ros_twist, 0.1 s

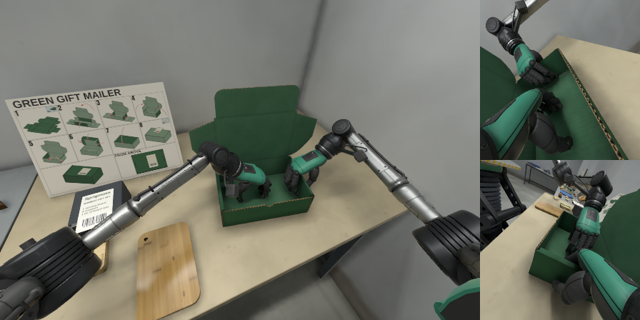R 454 -272 24, -23 9 -97, 2 100 9, 4, tips 18 39 122, 21 56 124, 4 58 123, -13 59 121, -29 60 109. L 461 -121 17, 1 -1 -100, -12 99 -1, 58, tips 14 -9 124, 21 -82 125, 4 -83 125, -12 -83 121, -28 -85 109. Base. Head -10 38. Camera 114 -14 504, 73 -14 -68, -17 -99 1

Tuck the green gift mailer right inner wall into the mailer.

right_twist: {linear: {x: 0.000, y: 0.000, z: -0.050}, angular: {x: 0.00, y: 0.00, z: 0.00}}
right_gripper: {position: 0.000}
right_thumb: {thumb_x: 0.000, thumb_y: 0.000, thumb_z: 0.000}
right_index: {index_x: 0.000, index_y: 0.000, index_z: 0.000}
right_middle: {middle_x: 0.000, middle_y: 0.000, middle_z: 0.000}
right_ring: {ring_x: 0.000, ring_y: 0.000, ring_z: 0.000}
right_little: {little_x: 0.000, little_y: 0.000, little_z: 0.000}
left_twist: {linear: {x: 0.000, y: 0.000, z: 0.000}, angular: {x: 0.00, y: 0.00, z: 0.00}}
left_gripper: {position: 0.055}
left_thumb: {thumb_x: 0.000, thumb_y: 0.000, thumb_z: 0.000}
left_index: {index_x: -0.004, index_y: -0.011, index_z: 0.000}
left_middle: {middle_x: 0.000, middle_y: 0.000, middle_z: 0.000}
left_ring: {ring_x: 0.000, ring_y: 0.000, ring_z: 0.000}
left_little: {little_x: 0.000, little_y: 0.000, little_z: 0.000}
cmd_vel: {linear: {x: 0.000, y: 0.000}, angular: {z: 0.00}}
head: {pan: 0.00, tilt: 0.00}
